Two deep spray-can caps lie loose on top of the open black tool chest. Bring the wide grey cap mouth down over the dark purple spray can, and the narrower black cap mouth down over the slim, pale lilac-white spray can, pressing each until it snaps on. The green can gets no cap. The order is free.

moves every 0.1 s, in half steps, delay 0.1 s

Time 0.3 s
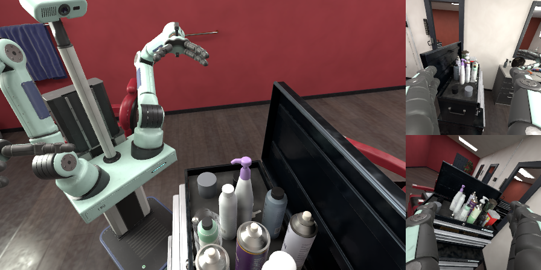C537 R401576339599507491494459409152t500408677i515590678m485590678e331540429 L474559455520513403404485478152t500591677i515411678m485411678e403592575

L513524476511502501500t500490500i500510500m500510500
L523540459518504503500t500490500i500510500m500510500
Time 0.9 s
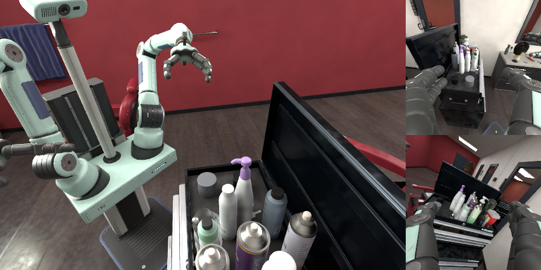C537 R401576339599507491494459409152t500408677i515590678m485590678e331541429 L482575440512537408403485481122t500574677i515430678m485430678e415575566

L541572431532508504500t500493500i500511500m500511500
L542572433528508502500t500493500i500509500m500509500
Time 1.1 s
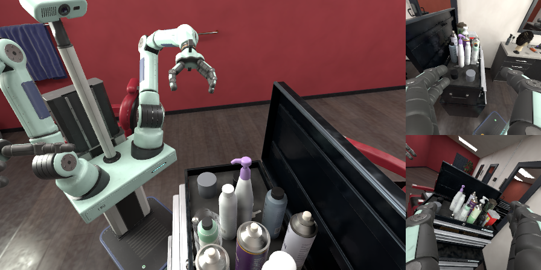C537 R401576339599507491494459409152t500408677i515590678m485590678e331541429 L487583432509548413403486483111t500570677i515437678m485437678e422566558

L545572433525506502500t500492500i500504500m500504500e571438426
L547572434523506502500t500492500i500503500m500503500e570446422
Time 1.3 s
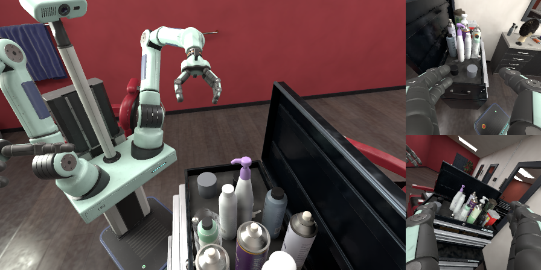C537 R401576339599507491494459409152t500408677i515590678m485590678e331540429 L491591425506556417402486484102t500566677i515441678m485441678e430559550

L548572436518506500500t500501500i500502500m500502500
L550574439517506499500t500493500i500510500m500510500
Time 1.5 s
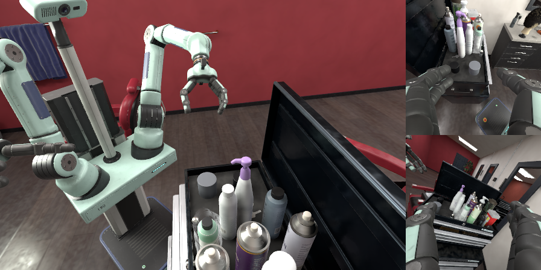C537 R401576339599507491494459409152t500408677i515590678m485590678e331540429 L495597420503561421402486485098t500562677i515442678m485442678e434556546

L553574442513506497500t500500499i500501500m500501500
L556574442509504495500t500496500
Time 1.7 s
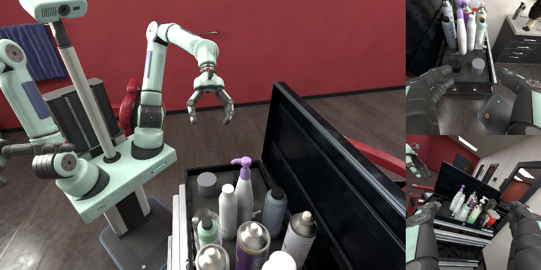C537 R401576339599507491494459409152t500408677i515590678m485590678e331541429 L502607412501566425401488488091t500560677i515447678m485447678e443549531

L557574444505504493500t500499500
L556574445504504492500t500498500
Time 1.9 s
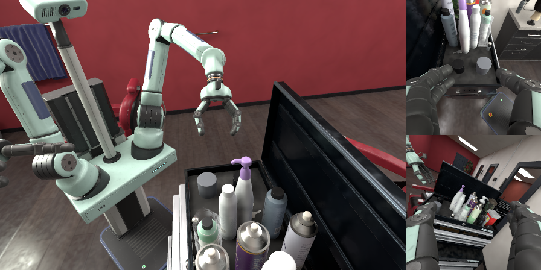C537 R401576339599507491494459409152t500408677i515590678m485590678e331541429 L508615406501568427401490490094t500560677i515444678m485444678e448546520

L554572446501502492500
L554572446499500490500
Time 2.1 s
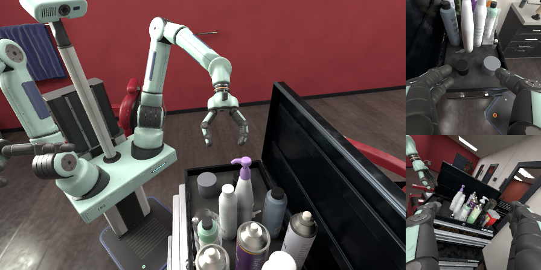C537 R401576339599507491494459409152t500408677i515590678m485590678e331541429 L513623400501569428401493491093t500559677i515443678m485443678e452543508

L546566453497500490500
L536554459497500490500
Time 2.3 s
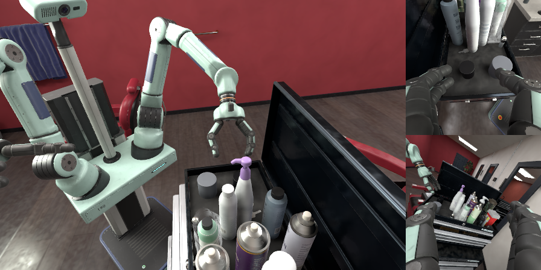C537 R401576339599507491494459409152t500408677i515590678m485590678e331541429 L518630395503569427400496492093t500559677i515443678m485443678e455542496

L524538469496500493500
L514524480
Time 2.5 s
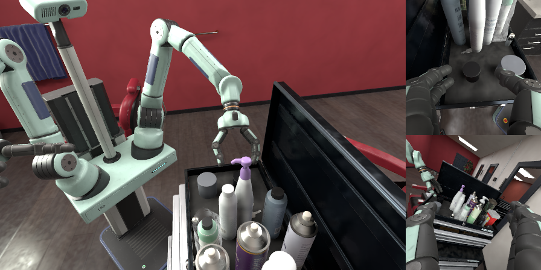C537 R401576339599507491494459409152t500408677i515590678m485590678e331541429 L521634392504568427400498492093t500559677i515443678m485443678e456543492

L507512489497498497500
hold
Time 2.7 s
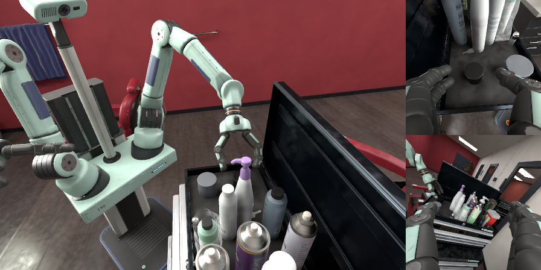C537 R401576339599507491494459409152t500408677i515590678m485590678e331541429 L522637390505567426400500492093t500559677i515443678m485443678e458543488

hold
hold
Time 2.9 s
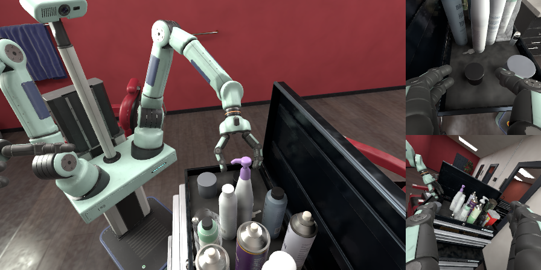C537 R401576339599507491494459409152t500408677i515590678m485590678e331541429 L522637390506567426400500492093t500559677i515443678m485443678e458543488

hold
hold
L500504497t500498500i500502500m500502500
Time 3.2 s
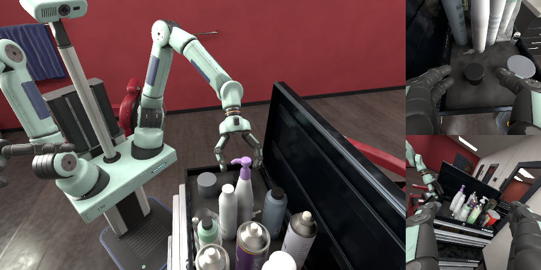C537 R401576339599507491495459409152t500408677i515590678m485590678e331541429 L522637390506567426400500492093t500559677i515443678m485443678e458543488

L500510494t500495500i500505500m500505500
L501518492
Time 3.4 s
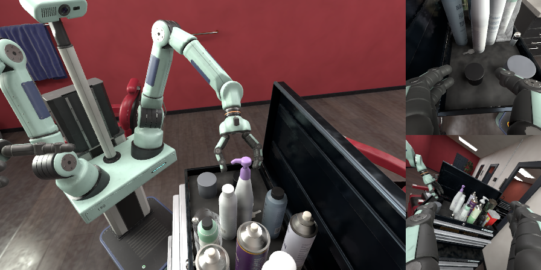C537 R401576339599507491494459409152t500408677i515590678m485590678e331541429 L522638390506567426400500492089t500557677i515445678m485445678e459543487

L502524490i500505500m500505500
L501526489t500496500i500505500m500505500
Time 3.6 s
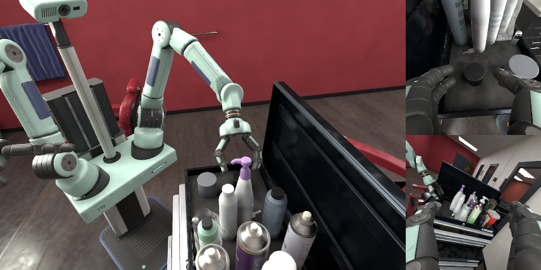C537 R401576339599507491494459409152t500408677i515590678m485590678e331541429 L522640389506567426400500492084t500554677i515448678m485448678e460544485

L500526487t500496500i500505500m500505500
L498526488t500496500i500505500m500505500
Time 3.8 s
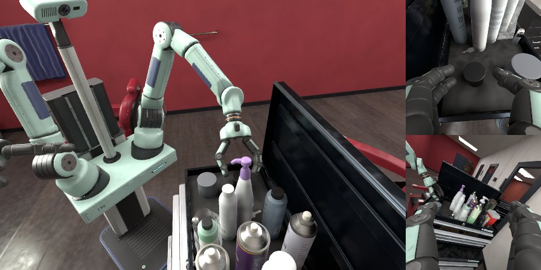C537 R401576339599507491494459409152t500408677i515590678m485590678e331541429 L522643387506567426400500492078t500552677i515451678m485451678e461544483

L499524490t500495500i500505500m500505500
L499520490t500495500i500505500m500505500
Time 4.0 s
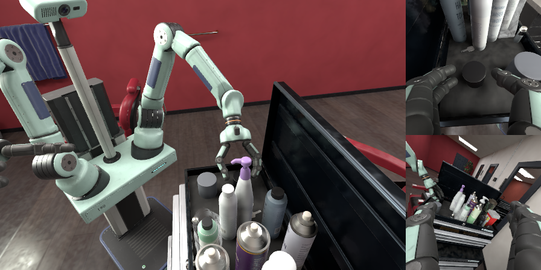C537 R401576339599507491494459409152t500408677i515590678m485590678e331541429 L522645386506567426400500492073t500550677i515454678m485454678e462545481

L501518492t500495500i500505500m500505500
L500512494t500495500i500505500m500505500
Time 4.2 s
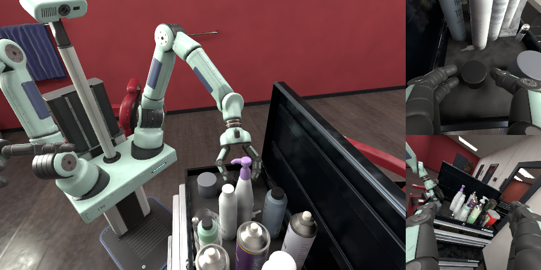C537 R401576339599507491494459409152t500408677i515590678m485590678e331541429 L522647385506567426400500492067t500546677i515457678m485457678e463545479

L500508497t500495500i500505500m500505500
Lt500495500i500505500m500505500
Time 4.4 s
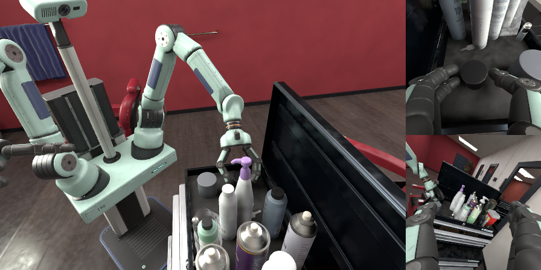C537 R401576339599507491494459409152t500408677i515590678m485590678e331541429 L522648385506567426400500492061t500543677i515459678m485459678e464546479

Lt500495500i500506500m500506500
Lt500495500i500506500m500506500
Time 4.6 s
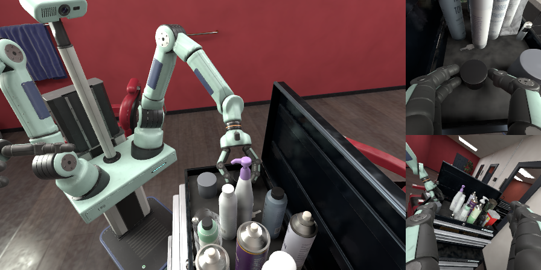C537 R401576339599507491494459409152t500408677i515590678m485590678e331541429 L522648385506567426400500492055t500540677i515462678m485462678e464546479

Lt500495500i500506500m500506500
Lt500494500i500506500m500506500
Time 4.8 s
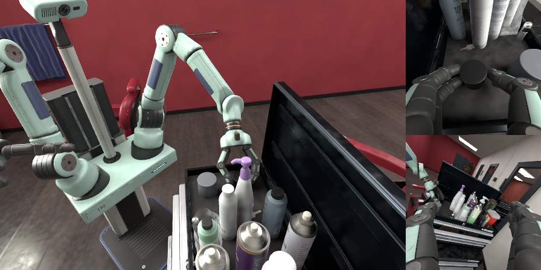C537 R401576339599507491494459409152t500408677i515590678m485590678e331541429 L522648385506567426400500492051t500539677i515465678m485465679e464546479

Lt500498499i500501499m500502499
Lt500495499i500503499m500504499
Lt500492498i500505498m500506498
Lt500490497i500507498m500507498
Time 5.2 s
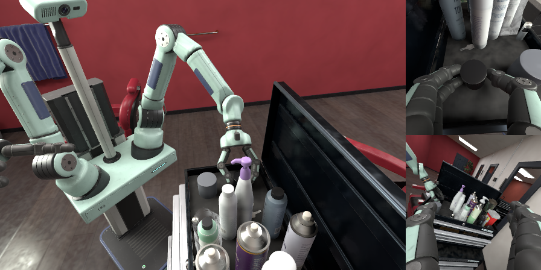C537 R401576339599507491494459409152t500408677i515590678m485590678e331541429 L522648385506567426400500492047t500537677i515467678m485466678e464546479

Lt500491498
Lt500491498i500507499m500508498
hold
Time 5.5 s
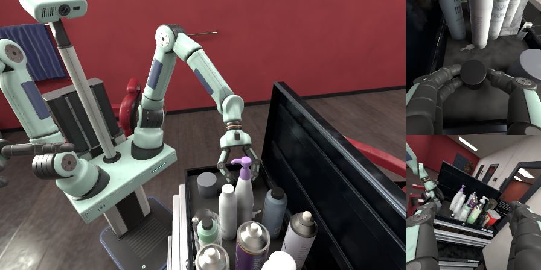C537 R401576339599507491494459409152t500408677i515590678m485590678e331541429 L522648385506567426400500492045t500535676i515468677m485467678e464546479

L499498498m500507499
L499488498
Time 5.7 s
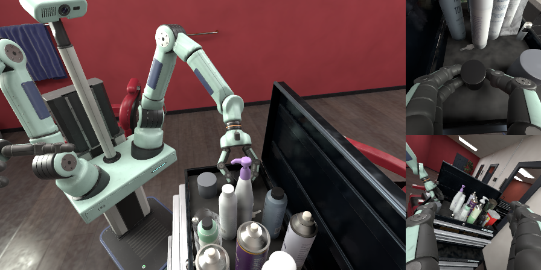C537 R401576339599507491494459409152t500408677i515590678m485590678e331541429 L522648385506567426400500492044t500535676i515469678m485468678e464546479

L499474496
L501452492
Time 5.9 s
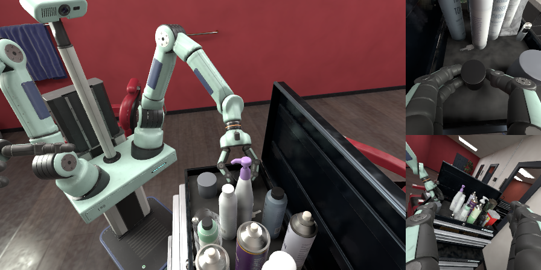C537 R401576339599507491494459409152t500408677i515590678m485590678e331541429 L522647384506567426400500492044t500535676i515469678m485468678e463545480

L503430485500498500500
L507410478500492500500
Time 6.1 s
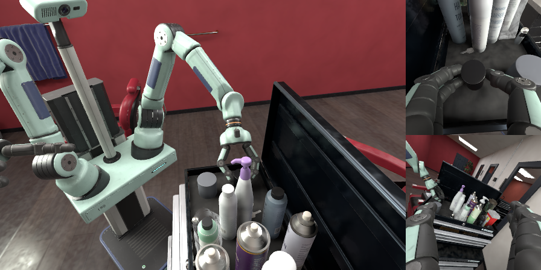C537 R401576339599507491494459409152t500408677i515590678m485590678e331541429 L522641383506567426400500491043t500535676i515469678m485468678e460544482

L511400473500486500500e463484513
L517394470500482500500
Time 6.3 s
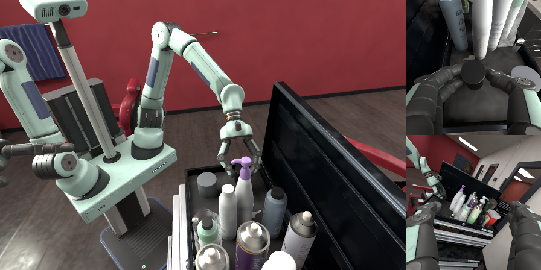C537 R401576339599507491494459409152t500408677i515590678m485590678e331541429 L523631381509567426401500488043t500535676i515469678m485468678e456542483

L517394467500482500500
L520396468500480500500
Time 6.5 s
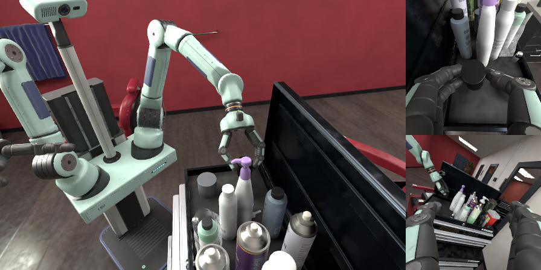C537 R401576339599507491494459409152t500408677i515590678m485590678e331540429 L525620378514567427402500481043t500535676i515469678m485468678e453541483

L518398466500480500500
L516400460500480500500
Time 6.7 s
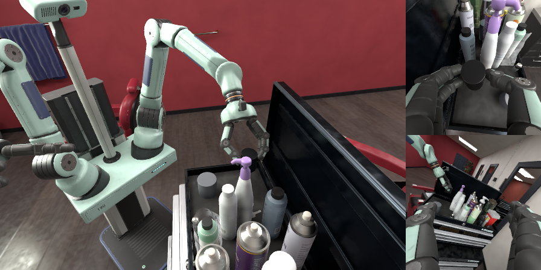C537 R401576339599507491494459409152t500408677i515590678m485590678e331540429 L528609374519567428403500475043t500535676i515469678m485468678e450540482

L518402453499480498500e467496446
L520410441499480498500e468500425
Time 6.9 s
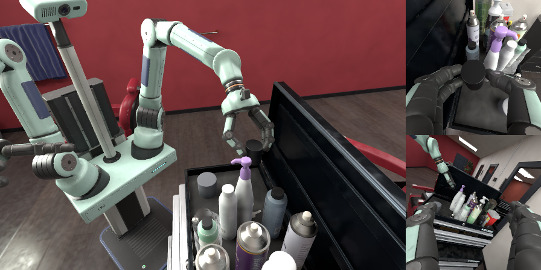C537 R401576339599507491494459409152t500408677i515590678m485590678e331541429 L529598370524567430405500468043t500535676i515469678m485468678e447540477

L520420428500480500500
L520442415500480500500
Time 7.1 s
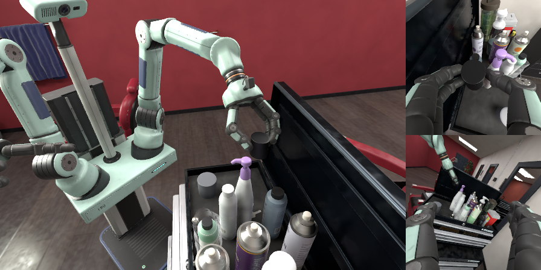C537 R401576339599507491494459409152t500408677i515590678m485590678e331541429 L531591366528567431407500463043t500535676i515469678m485468678e445540472

L519464408499480498500
L514482415499484498500
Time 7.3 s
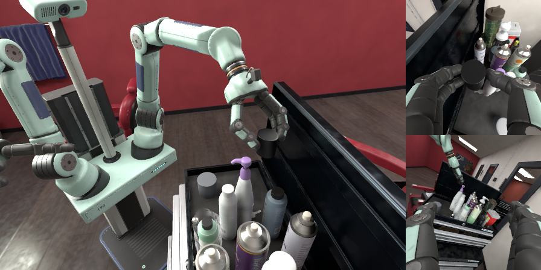C537 R401576339599507491494459409152t500408677i515590678m485590678e331540429 L534583354533568434411500454043t500535676i515469678m485468678e443543455

L513494429499488498500
L510500453497492500500
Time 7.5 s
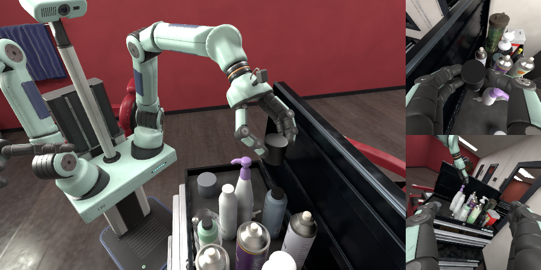C537 R401576339599507491494459409152t500408677i515590678m485590678e331540429 L535582346537568437414500450043t500535676i515469678m485468678e443547446

L507502471497494500500
hold
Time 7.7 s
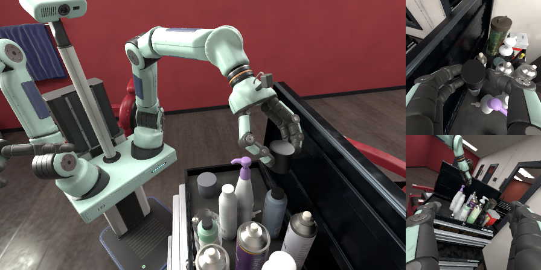C537 R401576339599507491494459409152t500408677i515590678m485590678e331540429 L536582341539568437415499447043t500535676i515469678m485468678e444549443

L500500497
hold
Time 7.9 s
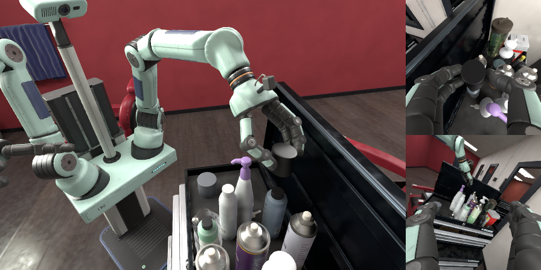C537 R401576339599507491494459409152t500408677i515590678m485590678e331540429 L536582340539567437416500446043t500535676i515469678m485468678e443549442

hold
L502500490
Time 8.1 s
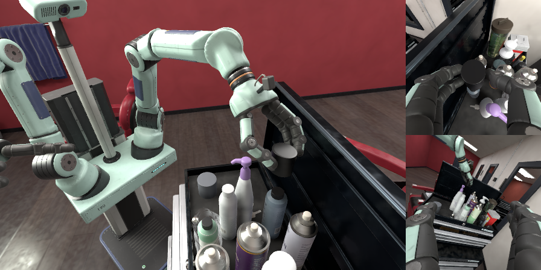C537 R401576339599507491494459409152t500408677i515590678m485590678e331540429 L537582340539567437416500447043t500535676i515469678m485468678e443549442

L505502478500498500500
L511508457502496499500
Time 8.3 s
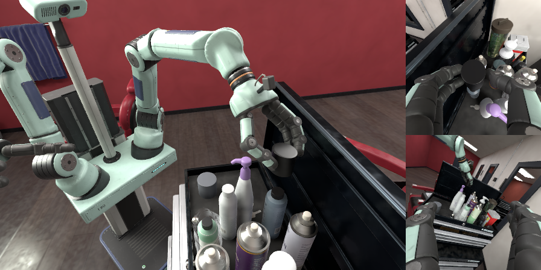C537 R401576339599507491494459409152t500408677i515590678m485590678e331540429 L537582339539567437416500447043t500535676i515469678m485468678e444550440

L515510437500494497500
L519514426499494498500
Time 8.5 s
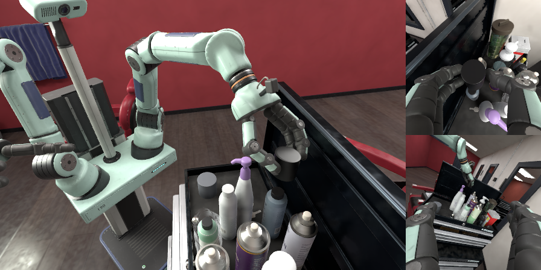C537 R401576339599507491494459409152t500408677i515590678m485590678e331540429 L538583334541567438416500445043t500535676i515469678m485468678e446554434

L519518426500494500500
L518528438
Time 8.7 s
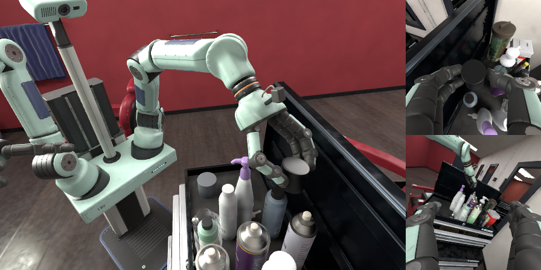C537 R401576339599507491494459409152t500408677i515590678m485590678e331540429 L540584328542567439418500443043t500535676i515469678m485468678e448557430

L513536450499498498500
L510540468
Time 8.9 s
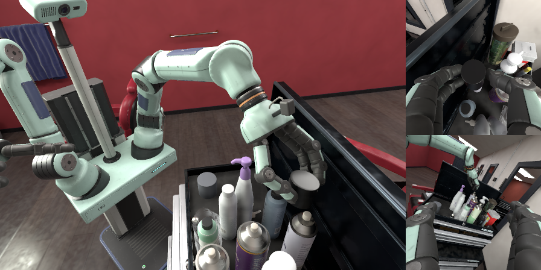C537 R401576339599507491494459409152t500408677i515590678m485590678e331540429 L542588320543568440419501442043t500535676i515469678m485468678e453566422

L507540484
L506536495
